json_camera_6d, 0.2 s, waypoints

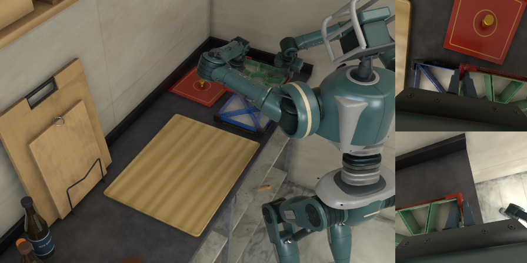R 395 -246 2074, 17 43 89, 87 35 -34, 10. L 133 -201 2021, -16 64 75, 49 -61 63, 10. Base. Camera 1301, 0 -75 -66
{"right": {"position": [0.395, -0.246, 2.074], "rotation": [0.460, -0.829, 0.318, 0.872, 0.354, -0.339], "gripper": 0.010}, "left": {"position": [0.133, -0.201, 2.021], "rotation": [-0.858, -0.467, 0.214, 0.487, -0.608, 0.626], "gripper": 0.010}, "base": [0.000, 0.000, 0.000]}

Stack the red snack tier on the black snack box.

{"right": {"position": [0.370, -0.225, 2.049], "rotation": [0.460, -0.829, 0.319, 0.873, 0.356, -0.334], "gripper": 0.000}, "left": {"position": [0.106, -0.181, 1.996], "rotation": [-0.858, -0.468, 0.212, 0.487, -0.610, 0.625], "gripper": 0.000}, "base": [0.000, 0.000, 0.000]}
